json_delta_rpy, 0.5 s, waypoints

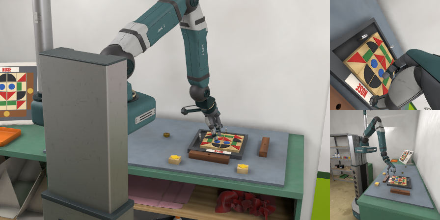R 552 -134 97, 1 -34 -94, 98 19 -6, 27, tips 15 18 124, 16 76 125, 7 44 74. Base. Camera -1081 -833 821, 82 47 -33, 51 -86 2

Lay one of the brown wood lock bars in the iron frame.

{"arm": {"position": {"x": -37.8, "y": -4.8, "z": 0.0}, "rotation": {"roll": -1.7, "pitch": -4.1, "yaw": -1.0}, "grip": 0.28, "thumb": {"thumb_x": -0.1, "thumb_y": 0.3, "thumb_z": 0.0}, "index": {"index_x": -0.7, "index_y": 0.2, "index_z": -0.1}, "middle": {"middle_x": 0.0, "middle_y": 0.0, "middle_z": -0.2}}, "base": {"forward": 0.1, "left": 0.0, "turn_left": 0.0}}
